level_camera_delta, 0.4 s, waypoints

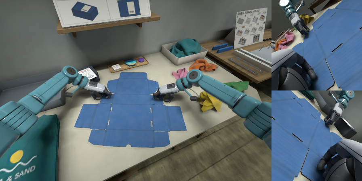R 146 529 413, -15 99 2, -98 -15 16, 16, tips 17 25 106, 17 69 108, 6 43 74. L -187 529 425, 15 99 1, -99 15 -8, 16, tips 17 -25 106, 17 -69 108, 6 -43 74. Base. Head 0 47. Camera 1328, 0 73 68, 100 0 0

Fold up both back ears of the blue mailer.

R494504500500500500501t500500501i500500500m500500500 L502502500500500499501t500500500i500500500m500499500 B500500500 E500498
